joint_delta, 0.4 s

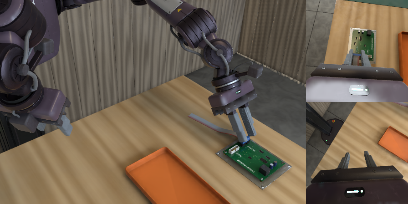R joints 133 18 -146 60 -80 80 0, 559 -205 159, -19 41 -89, 91 42 -1, 46. L joints 105 11 -124 41 -44 17 -57, 808 150 42, 59 -12 -80, -19 -98 0, 24. Torso joints 572. Camera 1022 -454 570, -52 62 -58, 76 65 0

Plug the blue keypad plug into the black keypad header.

R497492490492506511500500 L480492496485507501498476
